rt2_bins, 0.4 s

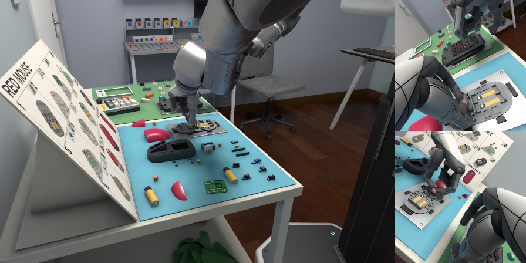R 476 -174 58, 11 12 -99, 85 50 16, 21, tips 15 25 122, 17 77 124, 7 47 81, -11 43 72. L 528 -36 29, -8 -9 -99, -44 90 -4, 0, tips 18 -39 123, 19 -63 124, 7 -48 72, -11 -45 65. Base. Camera 495 720 363, 1 -90 -44, -100 -1 0

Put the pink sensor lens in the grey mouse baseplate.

0 128 128 128 128 128 128 205 128 128 128 128 128 128 128 128 128 128 128 128 129 129 124 128 128 128 255 128 128 128 128 128 128 128 128 128 128 128 128 128 128 128
